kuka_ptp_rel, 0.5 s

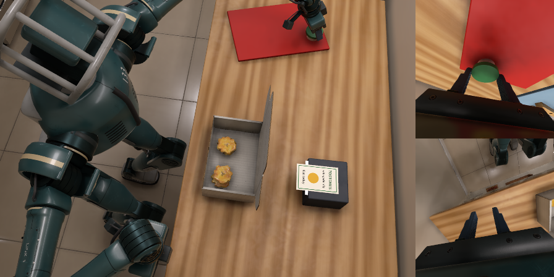R joints 116 76 -85 120 -68 112 -131, 329 -331 170, 1 0 -100, 0 100 0, 35. L joints 109 58 -119 64 -90 66 -140, 587 534 46, 32 22 -92, -56 83 0, 58. Torso joints 287. Base. Camera 478 -412 1098, -11 39 -91, 96 28 0

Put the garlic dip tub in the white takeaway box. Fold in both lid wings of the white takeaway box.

R: PTP_REL {A1 0.02, A2 -0.16, A3 0.00, A4 -0.13, A5 0.03, A6 0.05, A7 0.04}
L: PTP_REL {A1 -1.45, A2 -0.04, A3 -0.06, A4 -0.19, A5 -0.07, A6 -1.41, A7 0.21}
L: GRIP(48.3)
